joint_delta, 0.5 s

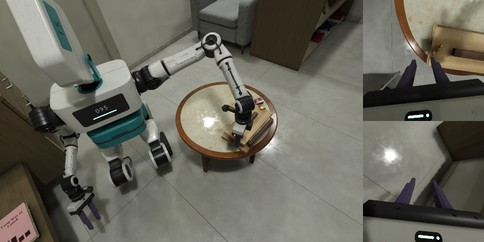R joints -35 6 12 119 18 -51 110, 333 -322 322, 57 0 -82, 71 -49 50, 50. L joints -24 108 1 96 105 -65 44, 380 522 536, 0 0 -100, -60 80 0, 44. Torso joints 14. Base. Camera 785 149 1364, -62 16 -77, 41 90 -14

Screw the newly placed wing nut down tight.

L554491450512492496590488 B500500500
